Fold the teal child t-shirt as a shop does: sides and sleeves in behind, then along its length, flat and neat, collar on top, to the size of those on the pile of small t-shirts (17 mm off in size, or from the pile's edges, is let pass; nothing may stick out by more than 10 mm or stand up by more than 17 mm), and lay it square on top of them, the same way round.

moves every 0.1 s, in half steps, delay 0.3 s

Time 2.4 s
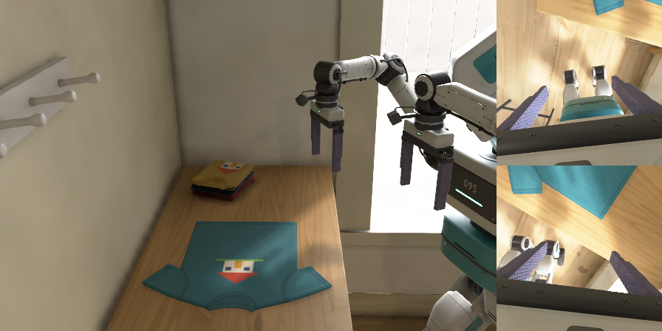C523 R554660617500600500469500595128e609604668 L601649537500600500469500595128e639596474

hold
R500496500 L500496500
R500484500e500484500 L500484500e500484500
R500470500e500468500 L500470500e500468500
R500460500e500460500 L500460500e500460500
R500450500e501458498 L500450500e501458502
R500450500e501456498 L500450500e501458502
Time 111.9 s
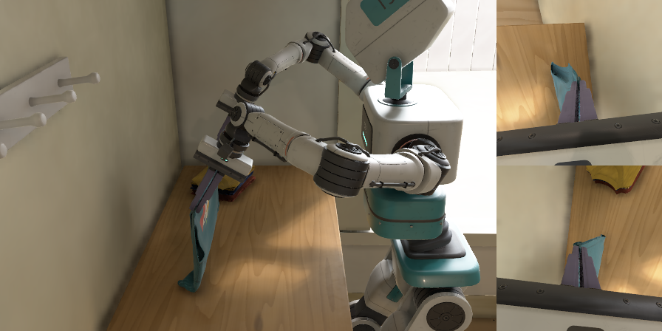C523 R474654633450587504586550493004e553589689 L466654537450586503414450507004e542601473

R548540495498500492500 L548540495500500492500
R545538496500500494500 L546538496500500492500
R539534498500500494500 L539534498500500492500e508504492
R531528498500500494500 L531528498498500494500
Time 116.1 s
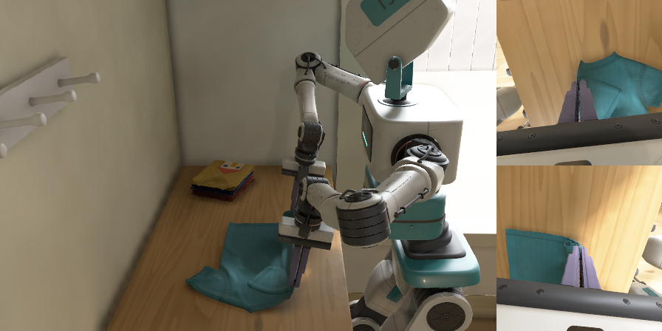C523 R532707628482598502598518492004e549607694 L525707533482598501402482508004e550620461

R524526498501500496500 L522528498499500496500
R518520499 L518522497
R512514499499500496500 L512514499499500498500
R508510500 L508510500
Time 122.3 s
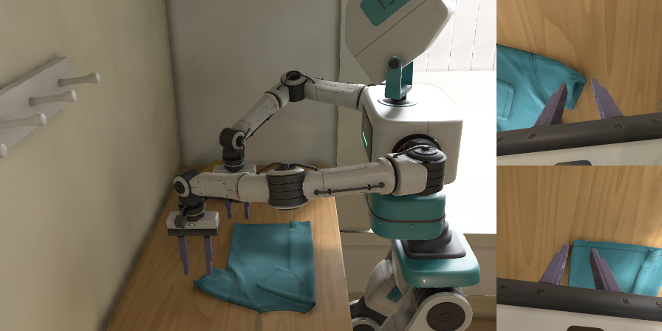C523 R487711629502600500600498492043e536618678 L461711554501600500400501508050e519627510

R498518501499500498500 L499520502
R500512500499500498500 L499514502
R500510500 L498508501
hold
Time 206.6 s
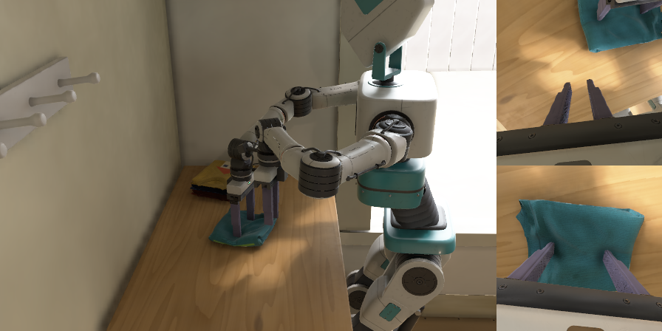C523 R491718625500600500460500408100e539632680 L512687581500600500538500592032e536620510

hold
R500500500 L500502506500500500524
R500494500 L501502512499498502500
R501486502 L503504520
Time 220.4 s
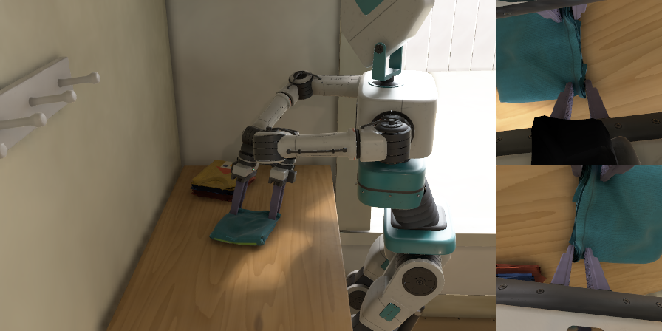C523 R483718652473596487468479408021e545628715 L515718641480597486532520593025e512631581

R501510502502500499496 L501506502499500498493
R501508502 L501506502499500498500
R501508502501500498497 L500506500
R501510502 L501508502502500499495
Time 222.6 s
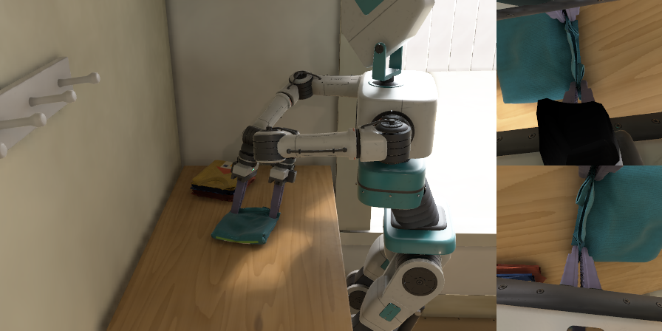C523 R483718652473595487468478408005e545628715 L515718641479597486532520593008e512631581

R499482498506500498500 L502482499505500497500
R499474498508500498500 L501476498505500497500
R499470498507500496500 L499472498505500497500
R499468496505500497500 L499470496505500497500
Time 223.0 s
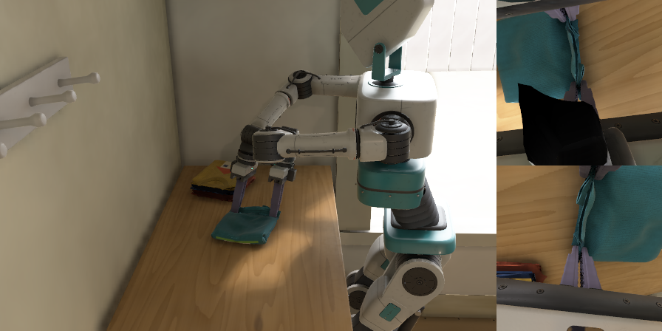C523 R483717651475596489468481407005e544627714 L515716641480597487532518593007e512630580

R497470497506500498500 L501470496506500498500
R497470497 L499470498
R497474497504500499500 L499472496504500499500
R498478499504500499500 L499478498
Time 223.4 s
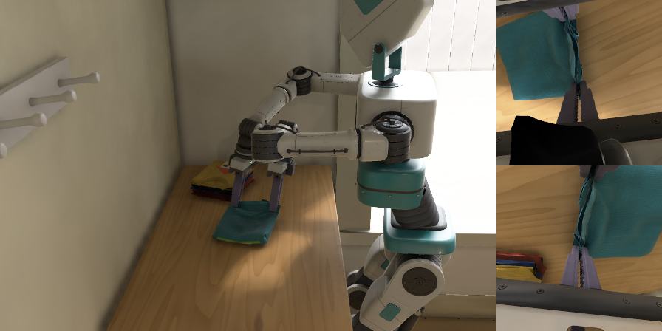C523 R483710651477597494467486406005e543623711 L515710640483598492533514594006e511628575

R499482498504500499500 L499482498502500499500
R499488498 L501488498
R498492499 L501492498502500499500
R498496501
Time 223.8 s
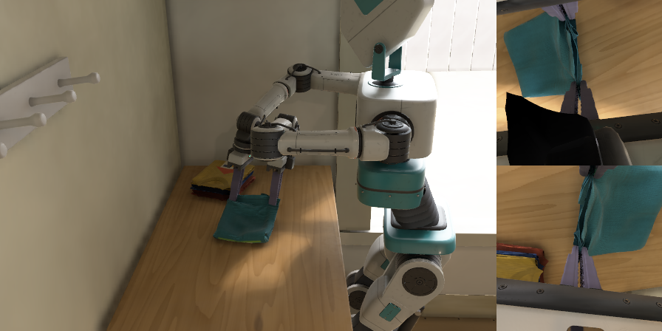C523 R482704650478597497467490406005e543620709 L515704640483598495533511594006e511624571

hold
L500500500
hold
hold
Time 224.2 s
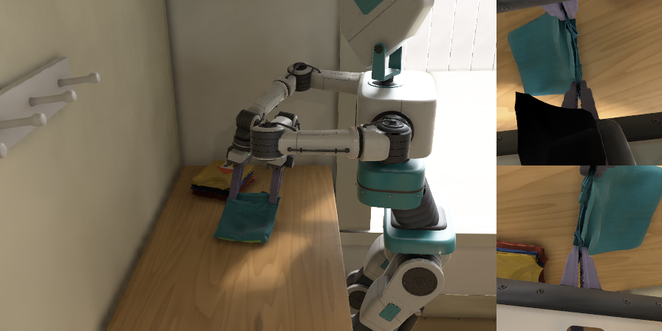C523 R482703650478597497467490406005e543618709 L515703639483598496533510594006e511623570

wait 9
R499492498502500501500 L499494498
R499484496 L499484496502500501500
R498474492502500501500 L498472494506500500500
R498464492504500499500 L498464492508500498500
R498456492506500498500 L498458492508500498500
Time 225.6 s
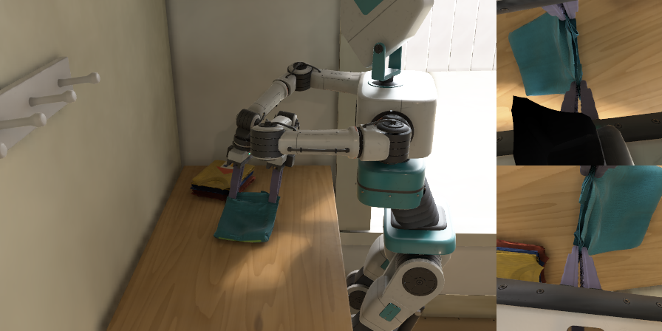C523 R482702650477597498467491406005e543618708 L515702639483598496533510594006e511623570

R497450490506500500500 L498452492510500499500
R498448492507500502500 L498448492510500499500
R498446494507500502500 L498448494510500499500
R498446499506500500500 L499448498510500499500
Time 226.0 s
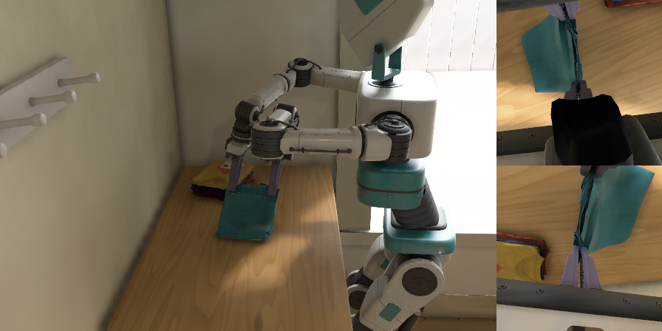C523 R482693648478597501467494406005e542614706 L514693638483599502533503594006e511620564

R496446501506500500500 L498446501512500497500
R498444501506500500500 L499444502512500497500
R497442503506500500500 L499442502514498498500
R497442505504500501500 L499444504514498498500
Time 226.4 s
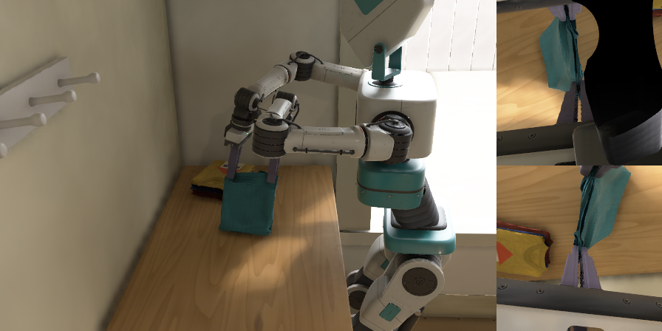C523 R481681647477597506467498406005e543608702 L514681637484598511533495594006e512616556

R498446507507500502500 L497446505514500498500
R498456509 L498454507514500496500
R496464509506502500500 L496464509514500496500
R493470521506502500500 L495470518514500498500
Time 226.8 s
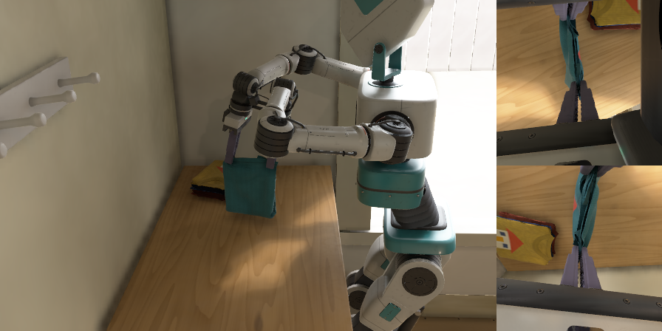C523 R481668648476597510467502406005e544601700 L514669637485597521532485593006e514612550

R493474529506502500500 L493472527514500498500
R491476542506502500500 L492474538514502498500e499494511
R489478551506502500500 L490476548514502498500
R489480557506502500500 L488480555514500498500
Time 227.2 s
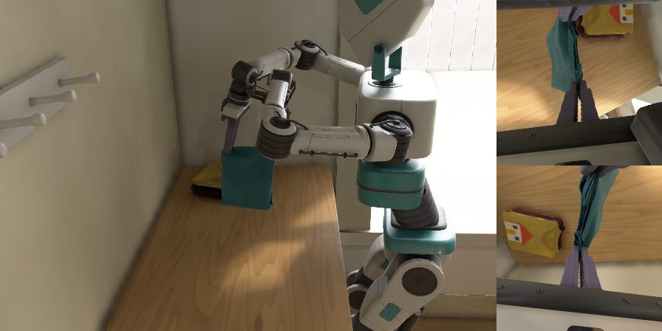C523 R480660651476596515466506406005e545597698 L512661640487594531532474591006e515612546

R488482561506502500500 L489482557514500496500
R488486561506500500500 L489484559514502496500
R488490561506502500500 L487488559516502498500
R489494559506502500500 L487492558514500498500
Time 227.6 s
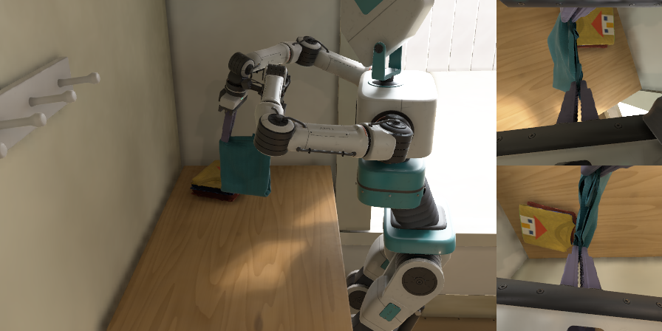C523 R478656663476595519465510407005e547595702 L510656651489591541532464588006e514611550

R488496555506502500500 L487496553512500499500
R487498553 L489498553512500499500
R489500551504500501500 L489500551510500499500
R489500551504500501500 L486500549510500499500
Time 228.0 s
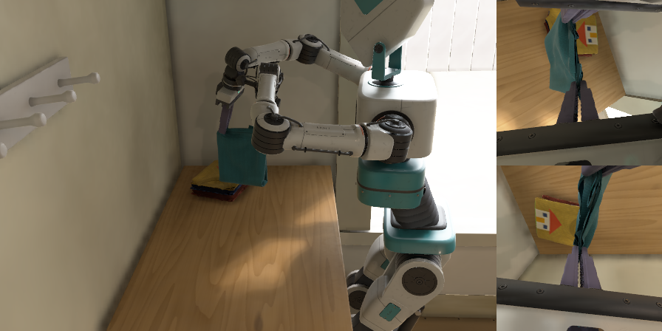C523 R475654676477594524464514408005e549594707 L507653664491586550532455584006e512613557

R487500551504502501500 L486500549510500499500
R485500552504502501500 L487500551510500499500
R487500551 L487500551508500500500
R487500553504500501500 L489500551508500500500
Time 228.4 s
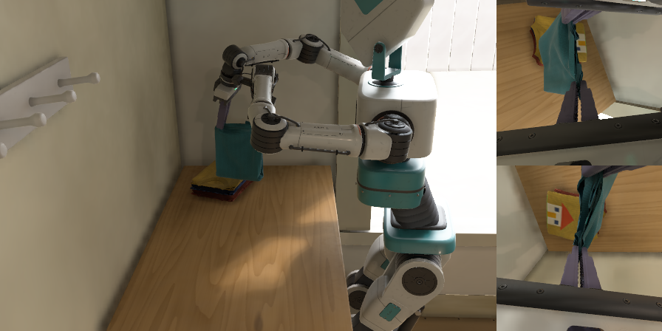C523 R472653688476593527464517408005e550595712 L504653676492583556531449580006e511615564

R487500553e505498511 L489498551510498499500
R489500551504500501500 L489498551510498499500
R489498553504502501500 L489498551510500499500
R492500554504502501500 L491500552510500497500
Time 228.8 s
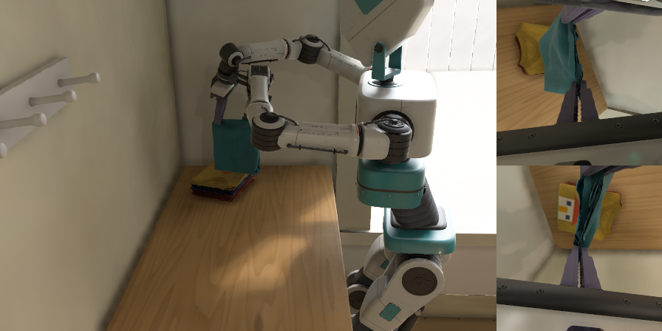C523 R470653700477593529463519409005e551596715 L502653687493579561531444577006e511617572

R491502552 L493500552508500498500
R493502552504500501500 L493500552508500500500
R494502553 L493502552510498499500
R494504553504500499500 L495504551510498499500
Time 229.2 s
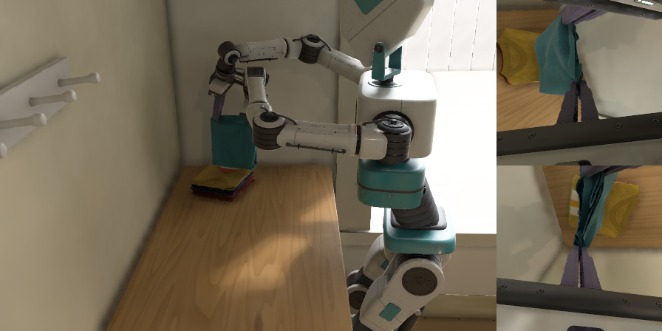C523 R467653711477592532462521410005e552597718 L499654699494575566530438573006e512620580

R496506553504500499500 L495506551508498500500
R495506551504500501500 L497506549508500500500
R496506547504500501500 L498504546508500498500
R496506538 L498504540508498498500
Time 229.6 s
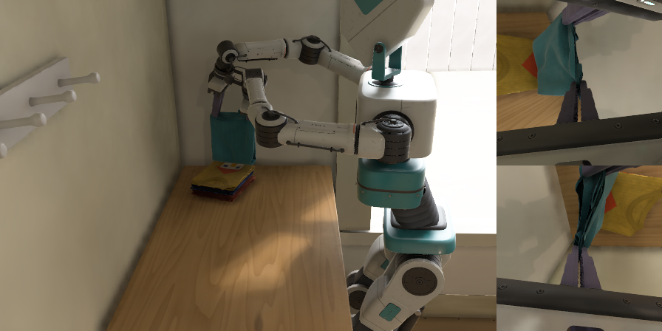C523 R466654723477591534462524411005e553598721 L498654710494571570529434569006e514622589

R498504532504500501500 L498504532
R500502523 L499502521504500501500
R500502515 L500500515
L500500506502500499500
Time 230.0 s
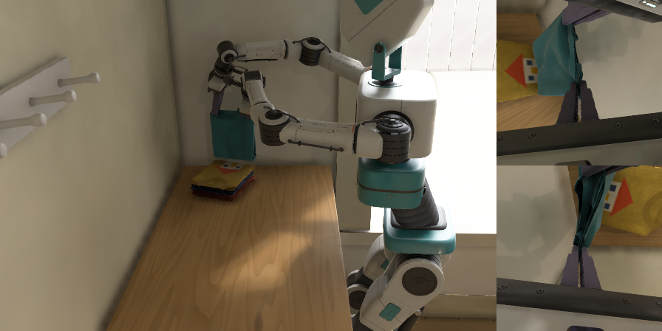C523 R465656733477590536462526411005e554600724 L497656720494567574527430566006e517624597

R499500502
hold
hold
hold
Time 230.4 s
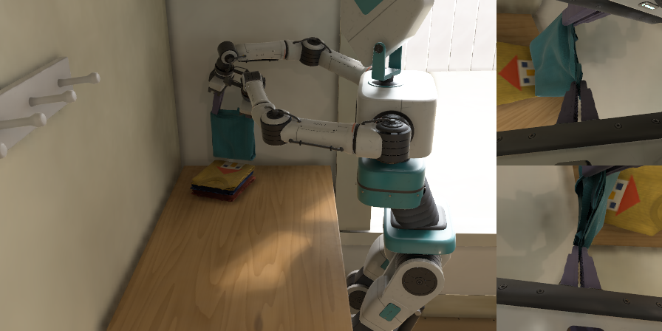C523 R465656736477590537462527411005e555600725 L497656723494566575527429565006e518625600

hold
hold
L502498499
hold
hold
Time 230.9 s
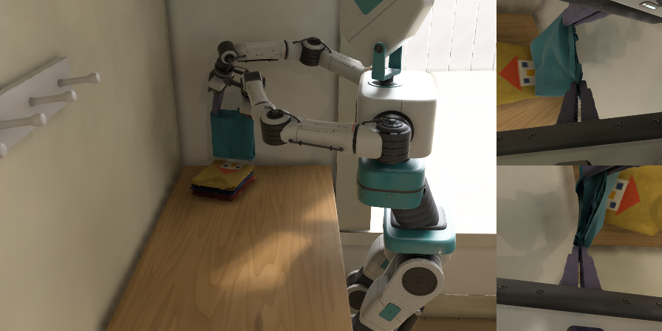C523 R465656736477590537462527411005e555600725 L497656723494566575527429565006e518625600

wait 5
R501500504 L503500503
R502500508 L504500507
R505500511 L505500511502500499500
R506502513 L506502513
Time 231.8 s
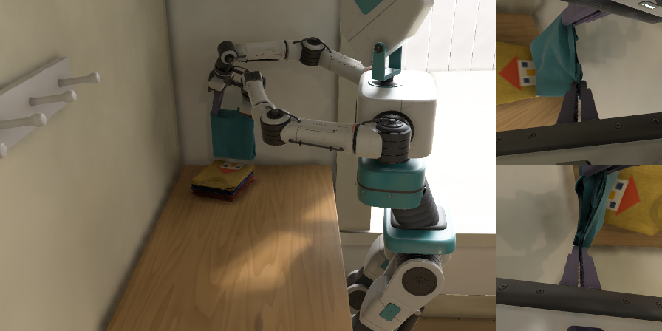C523 R465656736477590537462527411005e555600725 L497656723494566575527429565006e518625600

R506504513 L508504512
R506506513 L508504512502500499500
R503506510 L505506509
R502508506 L502508506
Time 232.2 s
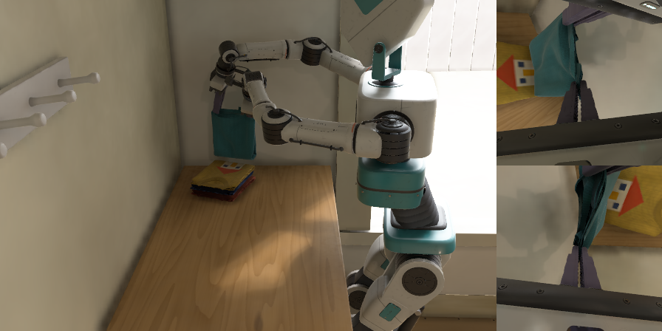C523 R466656738477590537462527411005e556600727 L498656725494566575527429564006e519625602

R501510502 L500508500
R498512499 L499510496
R496514493 L498514492500500500500
R495516489500500500500 L497518488498500501500
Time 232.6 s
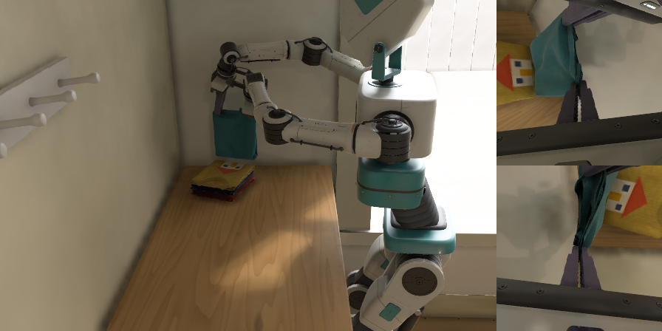C523 R467658740477590537462527411005e557601728 L499658727494565576527428564006e519626604

R494518487 L494518487
R494518487 L494518487
R494518485 L494518485498500501500
R491518482499500502500 L493518481
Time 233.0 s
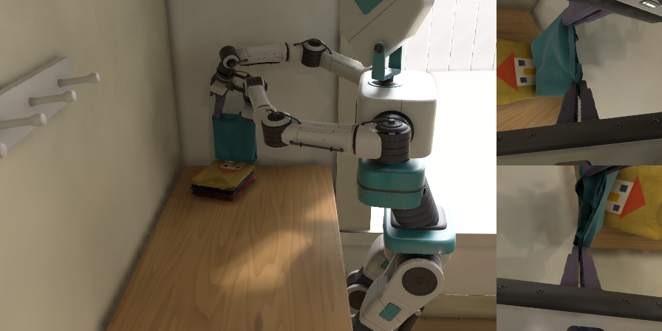C523 R467661738477590537462527411005e556602728 L498661725494566575527429565006e519627602

R490518478 L492518477
R489518476499500502500 L492518477498500501500
R489520476 L489518476
R489520476499500502500 L489518476
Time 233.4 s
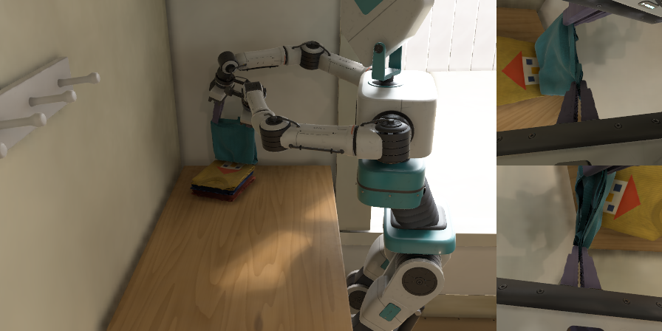C523 R465665734476590536462526411005e554604727 L497665721493567574528430566006e517629599

R489518474 L489518474498502501500
R489518474499498502500 L491520473
R490520478 L491520475498500501500
R490520478499500502500 L492520477
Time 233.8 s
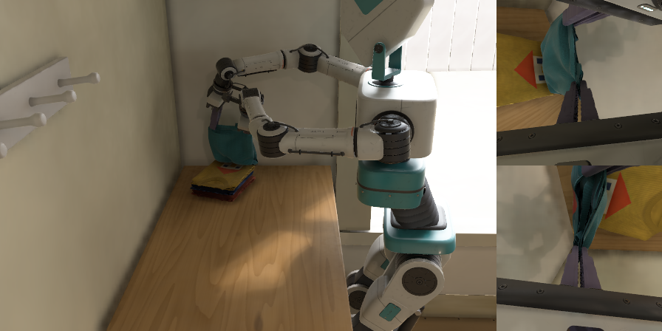C523 R463670729475590535461524411005e552606724 L494669716493567574528431566006e515631594

R490520478497500503500 L490520478498500501500
R490520478 L490520478
R488522478499500502500 L492520477499500502500
R488522478499500504500 L492522477499500502500
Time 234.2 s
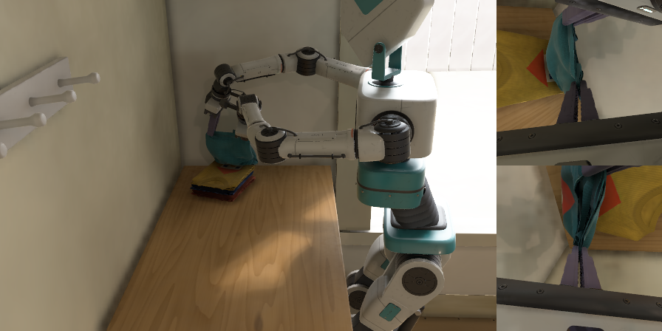C523 R460674723474590534461523411005e550608722 L492674711493568573529432567006e514634589

R490520480497500505500 L490522478498498501500
R492522479 L492520479498500501500
R490522478499498502500 L492520477498500501500
R490520478499498502500 L492522477498500501500
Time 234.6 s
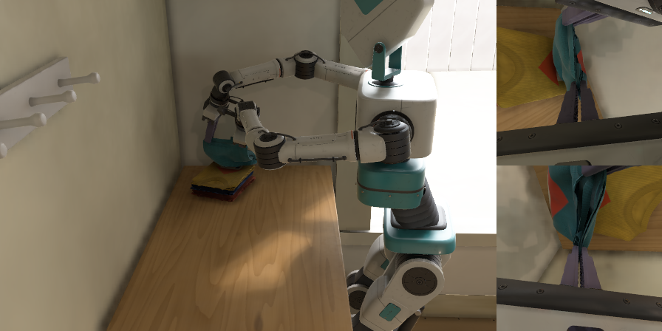C523 R458679718472590533461520410005e548611720 L490679706492569572529433568006e513636585

R490520478497500503500 L490522478499500502500
R490522480497500505500 L490520480497500503500
R490522480 L492520479
R490520480497500503500 L492520477496500501500
